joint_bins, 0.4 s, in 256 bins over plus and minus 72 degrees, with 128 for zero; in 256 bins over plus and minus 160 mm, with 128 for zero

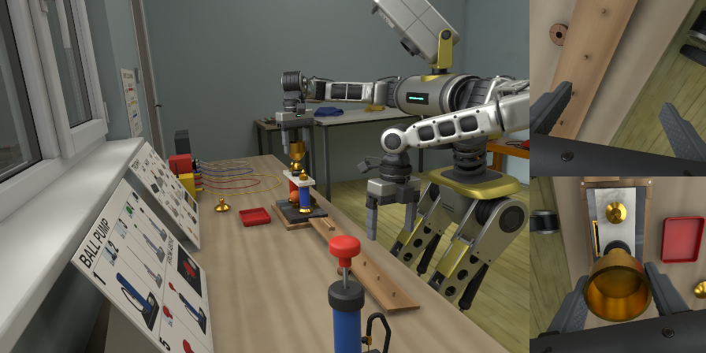R joints 96 31 -83 94 -85 99 -39, 459 -113 226, 0 0 -100, 98 22 0, 58. L joints 111 75 -124 123 -95 72 -30, 361 315 99, 7 -2 -100, -97 -23 -6, 97. Torso joints 335. Base. Camera 767 1084 463, -16 -95 -25, -98 18 -8

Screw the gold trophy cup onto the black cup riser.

129 128 126 127 129 126 210 111 127 128 128 128 127 127 128 224 130 128 128 128
